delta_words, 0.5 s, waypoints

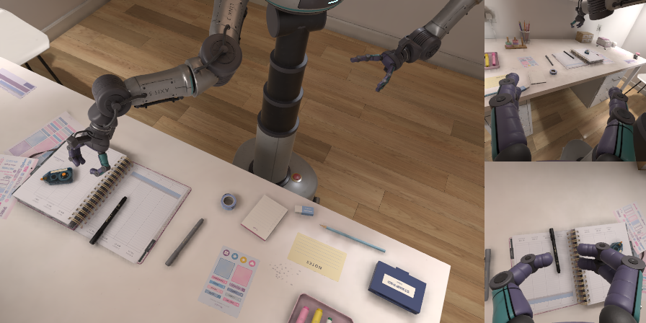R -296 609 412, -43 80 -41, -84 -19 50, 21, tips 0 -17 84, 8 16 84, -8 16 84. L 322 571 684, -87 16 -47, -49 -9 87, 83, tips 0 50 96, 8 -49 97, -8 -49 97. Camera 825, 3 81 58, 100 -3 0

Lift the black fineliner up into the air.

R down 123 tipaway 0t500500500i500500500m500500500 L down 121 away 1
